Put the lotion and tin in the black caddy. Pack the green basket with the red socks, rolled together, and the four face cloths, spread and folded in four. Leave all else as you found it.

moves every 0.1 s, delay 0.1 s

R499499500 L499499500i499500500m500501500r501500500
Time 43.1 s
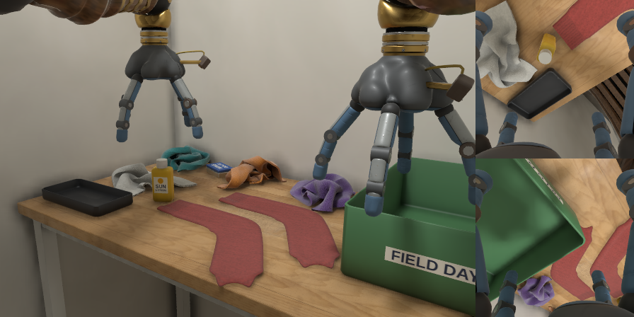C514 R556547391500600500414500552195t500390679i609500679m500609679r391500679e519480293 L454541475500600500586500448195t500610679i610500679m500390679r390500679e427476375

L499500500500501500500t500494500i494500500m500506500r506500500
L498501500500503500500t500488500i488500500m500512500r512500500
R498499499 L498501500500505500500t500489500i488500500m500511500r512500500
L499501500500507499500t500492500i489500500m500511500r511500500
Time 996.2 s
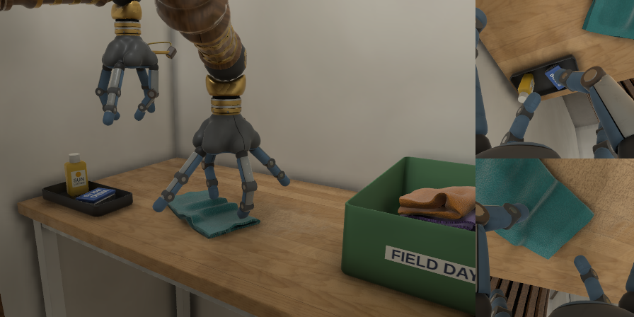C514 R494574442500600500551500414099t500440678i646500657m500559679r354500658e482466345 L436535490500600500599500484037t500512679i616500677m500455678r371500671e371466409

R511504480
R510507482
R508511486
R505514492
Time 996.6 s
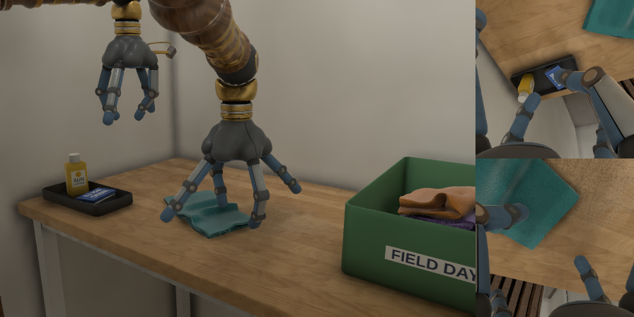C514 R499576433500600500551500414099t500440678i646500657m500559679r354500658e479466339 L436535490500600500599500484037t500512679i616500677m500455678r371500671e371466409

R502513496
R500509499 L500500499
R499504499
hold
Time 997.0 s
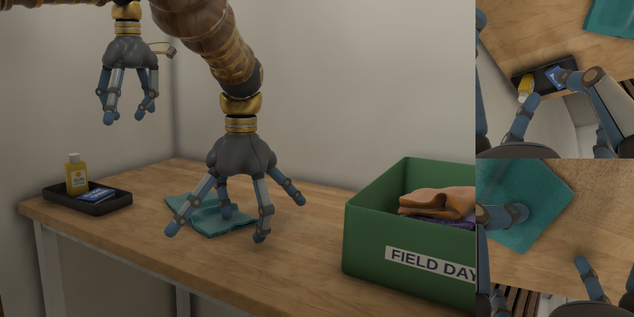C514 R501581432501600499551499414099t500440678i646500657m500559679r354500658e480466340 L436535490500600500599500484037t500512679i616500677m500455678r371500671e371466409

Rt500500501
R500500499
L500499499
R501500498
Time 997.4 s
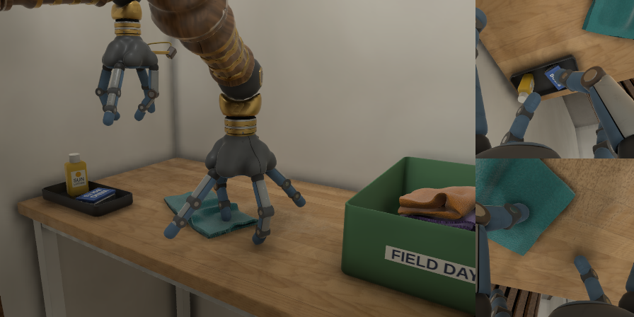C514 R501581431501600500551499414099t500441679i646500657m500559679r354500658e480466339 L436535490500600500599500484037t500512679i616500677m500455678r371500671e371466409

R501500497
R502500495
R503500494
R503500493
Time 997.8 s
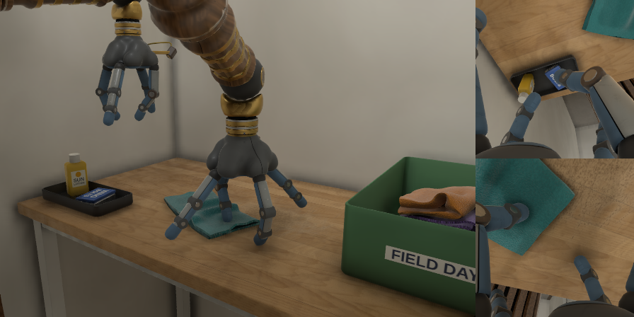C514 R502581430501600500551500414099t500440679i646500657m500559679r354500658e480466339 L436535490500600500599500484037t500512679i616500677m500455678r371500671e371466409

R503500492
R504500492
R504500493t500500499
R504500493
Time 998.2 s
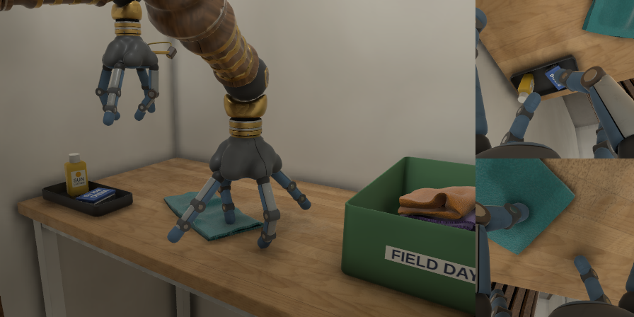C514 R503581427500600500551500414099t500440679i646500657m500559679r354500658e479466336 L436535490500600500599500484037t500512679i616500677m500455678r371500671e371466409

R504500492
R504500492
R504499493
R504499493t500501500
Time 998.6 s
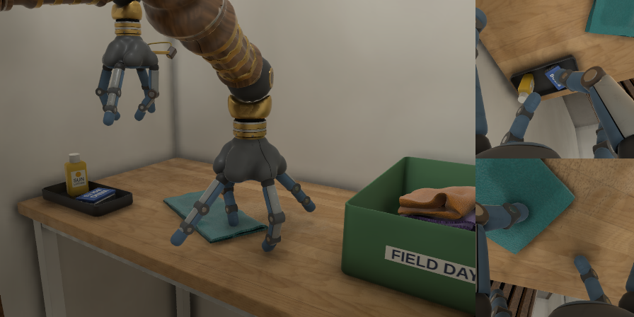C514 R505581424500600500551500414100t500440678i646500657m500559679r354500658e478466334 L436535490500600500599500484037t500512679i616500677m500455678r371500671e371466409

R504500493
R503500493
R503500494
R502500495
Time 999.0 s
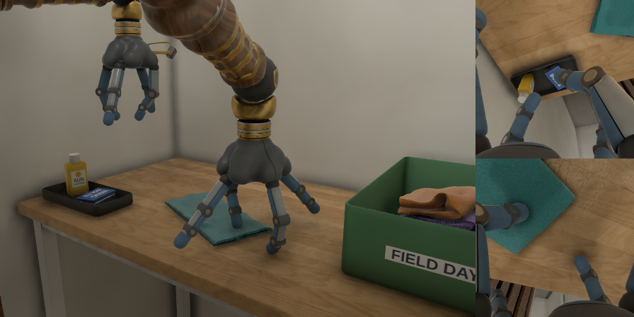C514 R506581422501600500551500414099t500440678i646500657m500559679r354500658e477466333 L436535490500600500599500484037t500512679i616500677m500455678r371500671e371466409

R501500496
hold
Rt500501501
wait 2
R500496499t500504500m500497500
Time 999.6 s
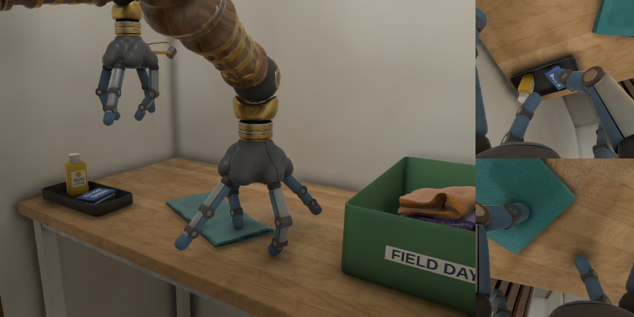C514 R507581421501600500551500414099t500440679i646500657m500559679r354500658e476466332 L436535490500600500599500484037t500512679i616500677m500455678r371500671e371466409

R499492500t500509500m500491500
R498490503t500513500m500487500
R496489505t500513500m500487500
R493491510t500512500m500487500
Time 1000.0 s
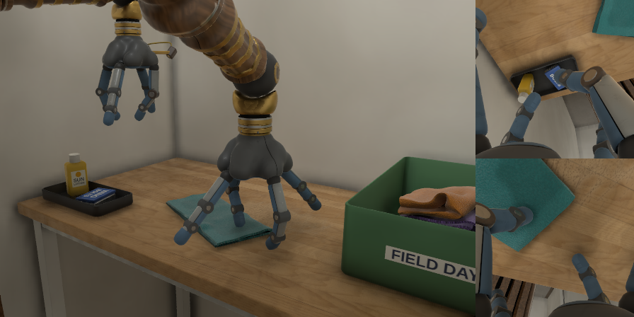C514 R507579421501600500551500414087t500447679i646500657m500554679r354500658e476466331 L436535490500600500599500484037t500512679i616500677m500455678r371500671e371466409

R491496515t500505498i499500501m500493498r501500500
R490499517t500503499i500500501m500498499r500500499
R489499517t500503499m500497499r499500499
R488499517t500508498i496500503m500490497r499500499
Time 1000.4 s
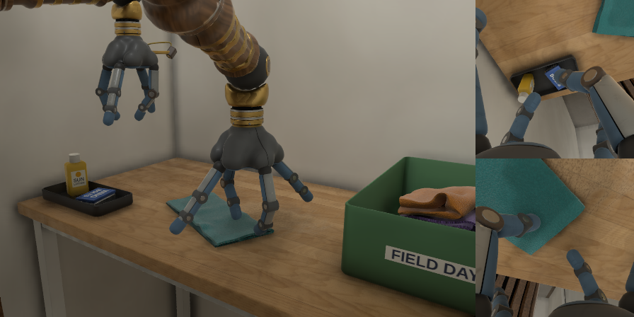C514 R503577428501600500551499414061t500459678i646500657m500540678r358500661e478466335 L436535490500600500599500484037t500512679i616500677m500455678r371500671e371466409

R489499517t500499501i499500500m500501501r496500496
R489498517t500503499i500500499m500495499r497500498
R489499517t500497501i503500497m500504502r495500496
R489499518i506500495m500502501r495500496
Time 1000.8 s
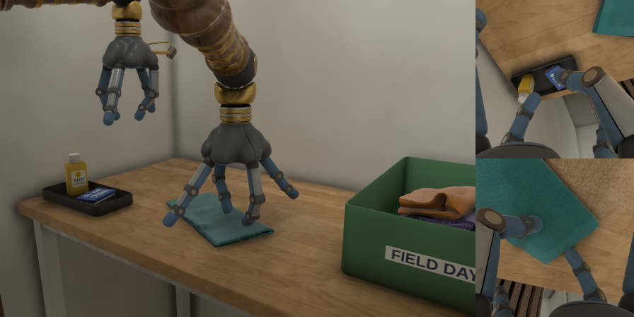C514 R498576436501600499551499414054t500463678i640500663m500537678r358500662e480466341 L436535490500600500599500484037t500512679i616500677m500455678r371500671e371466409

R489499517i507500494
R489499517t500499501i507500493
R489499517i503500497
R490500515i502500498r498500498
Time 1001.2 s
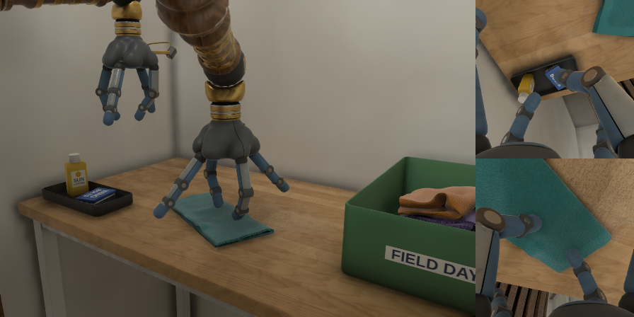C514 R493576444501600499551499414057t500461679i645500659m500538679r355500659e483466348 L436535490500600500599500484037t500512679i616500677m500455678r371500671e371466409

R492501513i503500497
R494503508i504500496
R496503505
R498502502i505500496
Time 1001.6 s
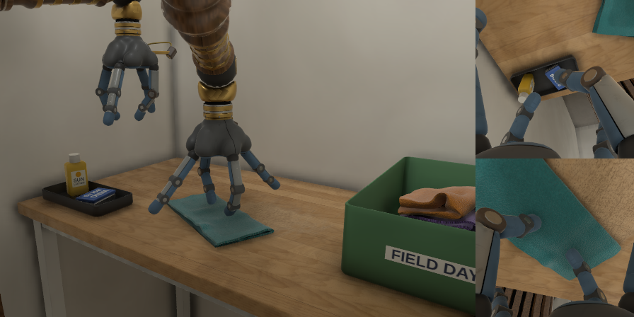C514 R489577450501600499551499414058t500461679i643500660m500538679r356500659e485465355 L436535490500600500599500484037t500512679i616500677m500455678r371500671e371466409

hold
Ri503500497
hold
Ri499500500
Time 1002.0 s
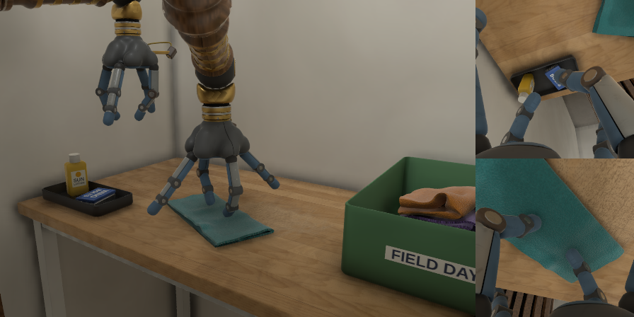C514 R489578451501600500551499414058t500461679i647500657m500538679r356500659e485465356 L436535490500600500599500484037t500512679i616500677m500455678r371500671e371466409

R500501500
R499504501
R499505502i501500500
R499505501i500500501
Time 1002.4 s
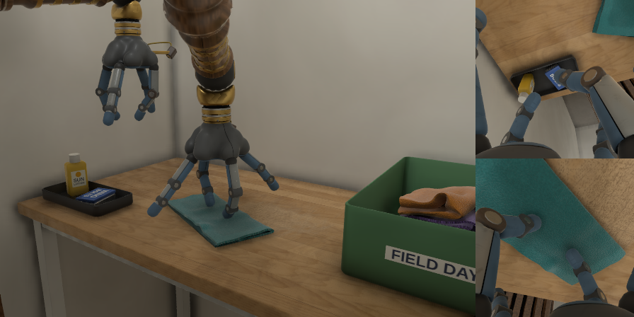C514 R489579452501600500551499414058t500461679i645500657m500538679r356500659e485465357 L436535490500600500599500484037t500512679i616500677m500455678r371500671e371466409

R498505501i500500501
R498504501
hold
R500500499i501500499
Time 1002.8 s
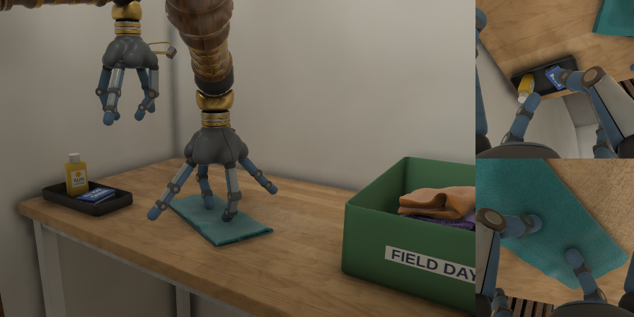C514 R488581452501600500551499414057t500462679i645500659m500539679r356500659e486464359 L436535490500600500599500484037t500512679i616500677m500455678r371500671e371466409

hold
Rt500499500
Rt500502500m500498500r498500498
Rt500505500m500496500
hold
Rt500505500m500495500
Rt500505500m500495500
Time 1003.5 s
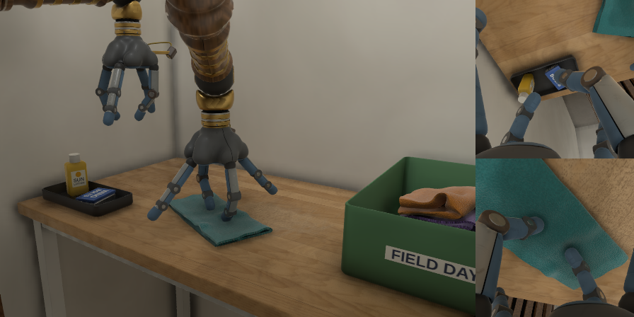C514 R488581452501600500551499414051t500466679i645500659m500536679r357500660e486464359 L436535490500600500599500484037t500512679i616500677m500455678r371500671e371466409

Rt500505500m500495500
Rt500505500m500495500
Rt500505500m500495500
Rt500505500m500495500
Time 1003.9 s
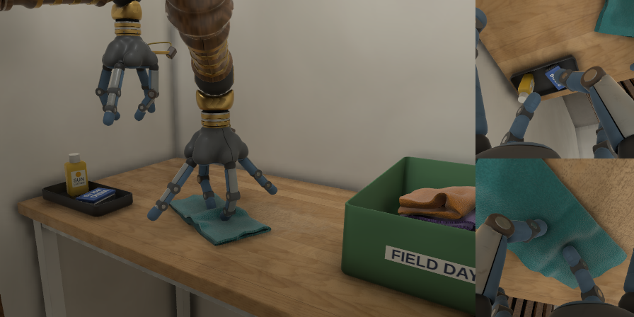C514 R488581452501600500551499414039t500472679i645500659m500531679r357500660e486464359 L436535490500600500599500484037t500512679i616500677m500455678r371500671e371466409

Rt500505500m500495500
Rt500505500m500495500
Rt500505500m500494500
Rt500505500m500494500
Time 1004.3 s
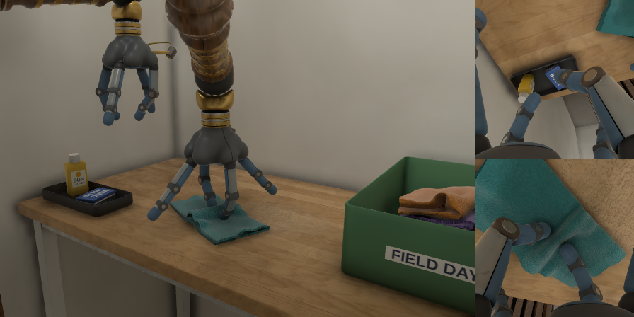C514 R488581452501600500551499414028t500478679i645500659m500525679r357500660e486464359 L436535490500600500599500484037t500512679i616500677m500455678r371500671e371466409

Rt500506500m500494500
Rt500506499m500494499
Rt500506499m500493499
Rt500506500m500493499
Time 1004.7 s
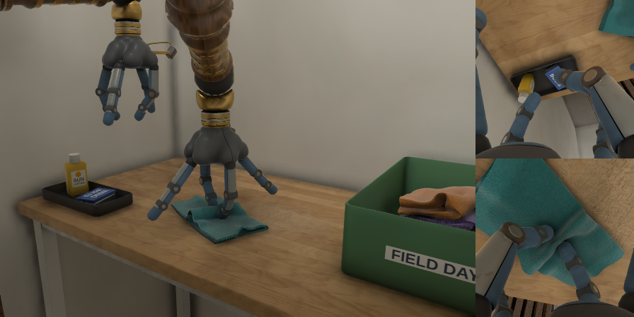C514 R488581452501600500551499414016t500484679i645500659m500520680r357500660e486464359 L436535490500600500599500484037t500512679i616500677m500455678r371500671e371466409

Rt500506500m500493499
Rt500504498m500494497
Rt500510494i499500501m500484492r500500499
Rt500516491i495500504m500476487r504500503
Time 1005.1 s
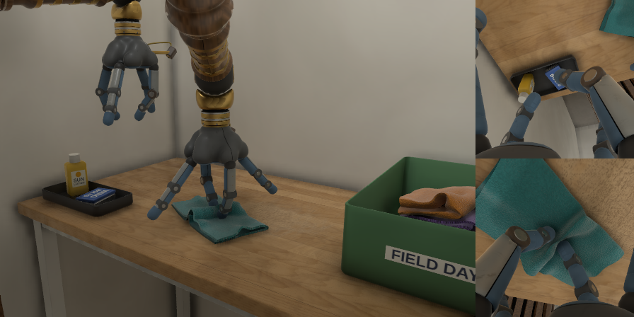C514 R488581453501600500551499414012t500487680i645500659m500518681r357500660e486464359 L436535490500600500599500484037t500512679i616500677m500455678r371500671e371466409

Rt500516491i491500507m500475486r507500506
Ri492500507r506500505
Rt500515491i492500506r505500503
Ri492500505r505500503
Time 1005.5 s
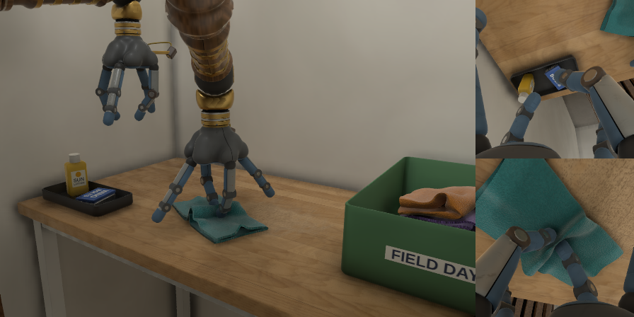C514 R488581453501600500551499414006t500489679i637500665m500514679r365500667e486464359 L436535490500600500599500484037t500512679i616500677m500455678r371500671e371466409

Ri492500505
Ri492500505r498500499
Ri492500505
Ri493500504r496500497
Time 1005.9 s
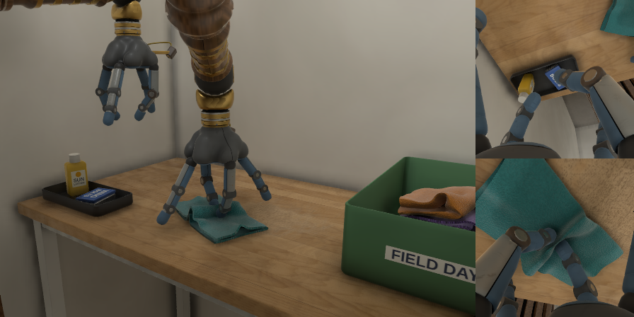C514 R488581453501600500551499414006t500489679i627500672m500514679r375500674e486464359 L436535490500600500599500484037t500512679i616500677m500455678r371500671e371466409

Ri496500502
hold
Ri498500501
hold
hold
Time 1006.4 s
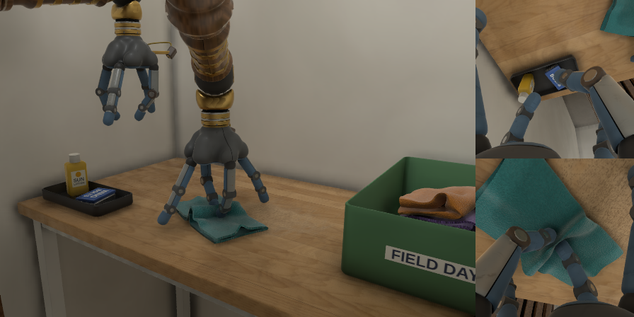C514 R488581453501600500551499414006t500489679i619500676m500514679r377500675e486464359 L436535490500600500599500484037t500512679i616500677m500455678r371500671e371466409

Ri499500500
hold
Ri499500500
Ri497500501
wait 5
Rt500511492i503500499m500481488r497500498
Rt500497497i514500492m500497494r487500492
Rt500484501i524500485m500515499r480500485
Rt500481500i521500486m500521500r482500487
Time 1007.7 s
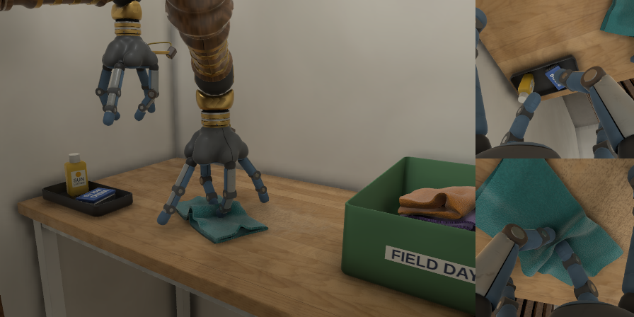C514 R488581452501600500551499414010t500486677i624500673m500515677r372500672e486464359 L436535490500600500599500484037t500512679i616500677m500455678r371500671e371466409

Rt500478501i514500490m500523502
Rt500482500i508500494
Rt500487501i505500496m501510502r495500496
Rt500495501i504500497m500504501r495500496
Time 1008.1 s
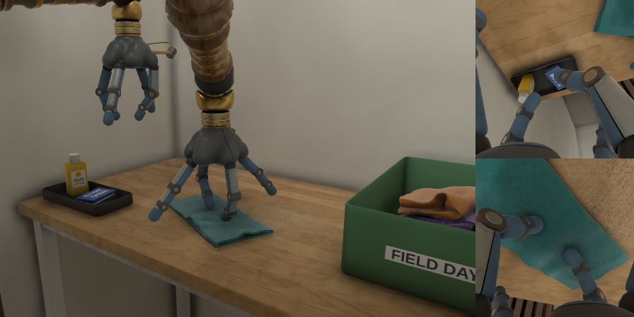C514 R488581452501600500551499414055t500462678i643500660m500537678r358500662e486464359 L436535490500600500599500484037t500512679i616500677m500455678r371500671e371466409

Rt500507499i500500501m500494498r497500498
Rt500514497i493500506m500485495r502500502
Rt500517495m500479492r508500506
Ri491500507m500485494r510500508
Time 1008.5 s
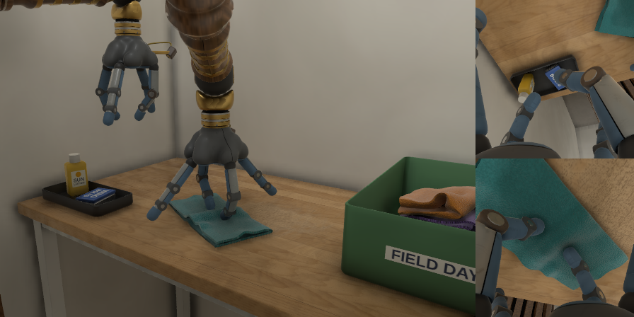C514 R488581452501600500551499414046t500467677i643500660m500532676r356500659e486464359 L436535490500600500599500484037t500512679i616500677m500455678r371500671e371466409

R500499499t500505498i494500504m500494498r508500506
R500497499t500499502i496500502m500503503r508500506
R500495499t500496503i499500500m500507504r508500505
R500495499t500487505i516500488m500516507r489500491
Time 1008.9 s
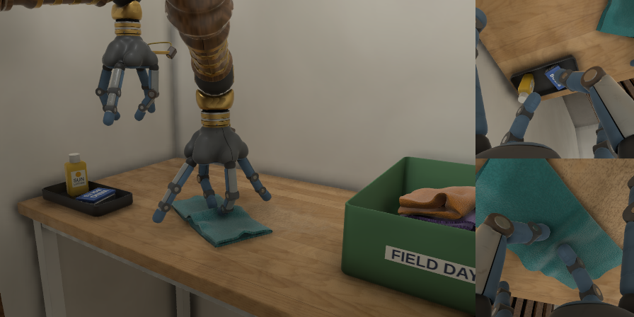C514 R488581452501600500551499414023t500477674i627500672m500520672r367500668e486464359 L436535490500600500599500484037t500512679i616500677m500455678r371500671e371466409

R500496499r488500491
Rr486500489
Ri506500495
Ri505500496m500501500
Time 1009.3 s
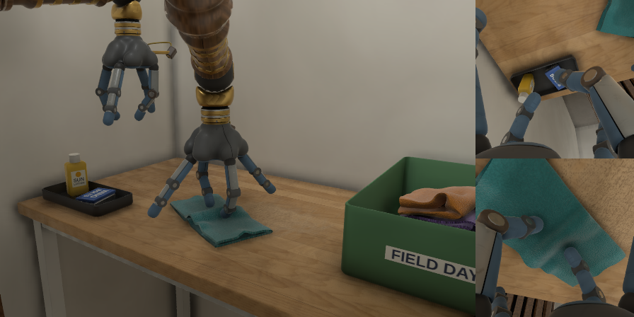C514 R488580452501600500551499414050t500465679i640500663m500534679r358500661e486464358 L436535490500600500599500484037t500512679i616500677m500455678r371500671e371466409

Ri505500496
hold
Ri503500497
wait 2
Ri504500497
hold
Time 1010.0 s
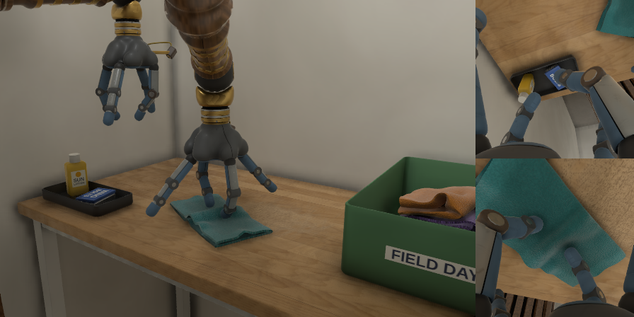C514 R488580452501600500551499414052t500464679i643500660m500535679r354500658e486464358 L436535490500600500599500484037t500512679i616500677m500455678r371500671e371466409

Ri502500498
hold
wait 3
R500501499
R500502499
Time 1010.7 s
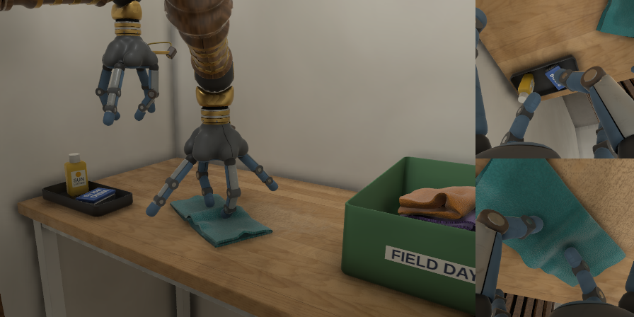C514 R488580452501600500551499414052t500464679i646500657m500535679r354500658e486464358 L436535490500600500599500484037t500512679i616500677m500455678r371500671e371466409

R500503499
R500503499
R500503499
R500502499
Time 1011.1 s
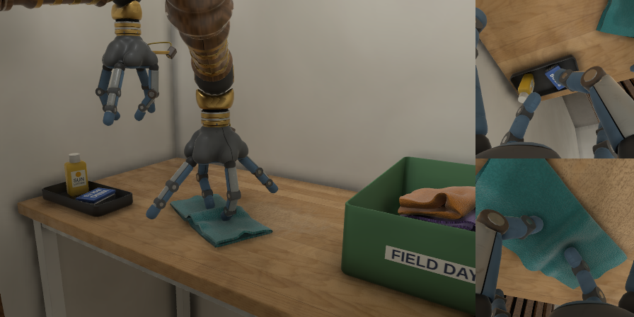C514 R488581453501600500551499414051t500464679i646500657m500535679r354500658e486464359 L436535490500600500599500484037t500512679i616500677m500455678r371500671e371466409

R500501498
R500501498
Rm500501500
hold
Rt500503500m500498500
Rt500505500m500496500
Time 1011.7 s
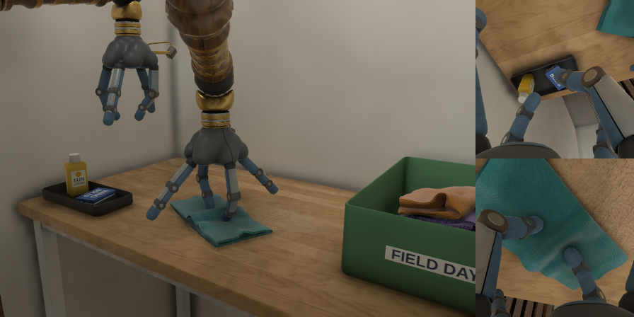C514 R488582453501600500551499414051t500464679i646500657m500535678r354500658e486464359 L436535490500600500599500484037t500512679i616500677m500455678r371500671e371466409

Rt500505500
Rt500505500m500496500
Rt500505500m500496500
Rt500505500m500496500
